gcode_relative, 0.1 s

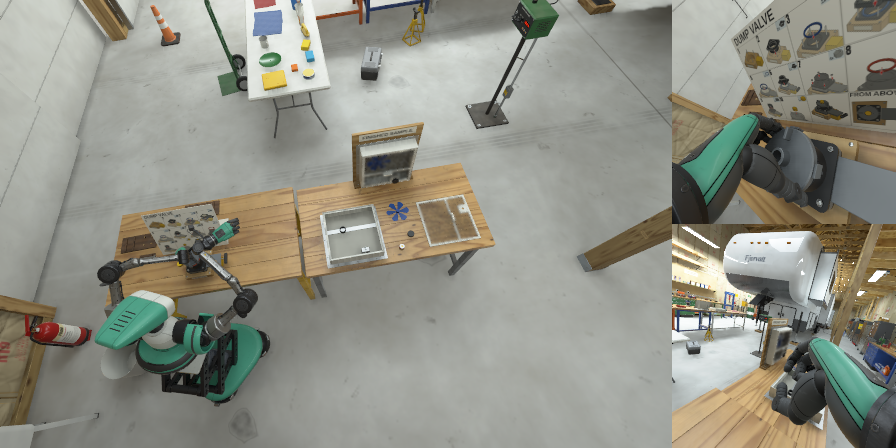R 598 -324 423, 66 -18 -73, 38 -76 53, 8, tips 18 31 106, 18 64 108, 6 44 74, -9 41 66, -21 39 60. L 491 28 145, -1 1 -100, -50 -86 -1, 95, tips 15 11 124, 21 -99 126, 4 -99 126, -12 -95 122, -28 -96 106. Base. Camera -25 -989 1757, 44 10 -89, 10 -99 -7

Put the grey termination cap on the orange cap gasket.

T2 G91 G1 X-0.3 Y0.1 Z-2.7 A-0.2 B0.1 C-0.5 S79.6
